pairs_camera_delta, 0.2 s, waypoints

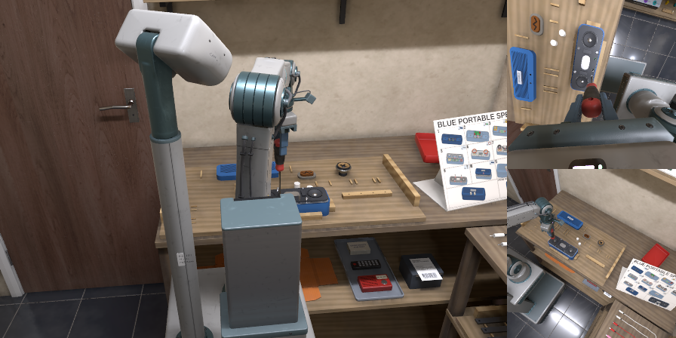R 78 -61 1231, 1 87 49, 37 45 -81, 31. Base. Camera 820, -2 -87 -49

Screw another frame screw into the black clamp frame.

position x=+0 y=+9 z=+5 rotation rx=+0.3 ry=-4.1 rz=-2.0 grip=-31
